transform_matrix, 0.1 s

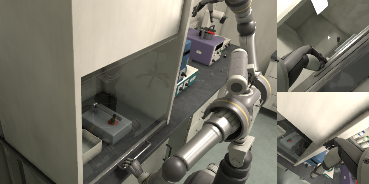R 430 -34 736, 0 0 -100, 100 0 0, 81, tips 13 -10 103, 18 89 104, 3 90 105, -11 90 102, -24 88 86. L 478 402 38, 88 -11 -46, -46 9 -89, 0, tips 12 -46 99, 21 -40 105, 3 -46 105, -11 -42 103, -23 -44 92. Camera -70 1201 1111, 46 -70 -54, -79 -60 10
right matrix: 0.001 1.000 -0.001 0.430 1.000 -0.001 0.001 -0.034 0.001 -0.001 -1.000 0.736; gripper: 0.081; thumb: 0.013 -0.010 0.103; index: 0.018 0.089 0.104; middle: 0.003 0.090 0.105; ring: -0.011 0.090 0.102; little: -0.024 0.088 0.086
left matrix: -0.136 -0.457 0.879 0.478 -0.990 0.086 -0.108 0.402 -0.027 -0.885 -0.465 0.038; gripper: 0.000; thumb: 0.012 -0.046 0.099; index: 0.021 -0.040 0.105; middle: 0.003 -0.046 0.105; ring: -0.011 -0.042 0.103; little: -0.023 -0.044 0.092

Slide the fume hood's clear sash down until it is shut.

right matrix: 0.001 1.000 -0.001 0.431 1.000 -0.001 0.001 -0.033 0.001 -0.001 -1.000 0.736
left matrix: -0.136 -0.455 0.880 0.472 -0.990 0.087 -0.108 0.403 -0.027 -0.886 -0.463 0.059; gripper: 0.027; thumb: 0.010 -0.014 0.104; index: 0.021 -0.065 0.108; middle: 0.003 -0.064 0.106; ring: -0.011 -0.063 0.103; little: -0.024 -0.065 0.093
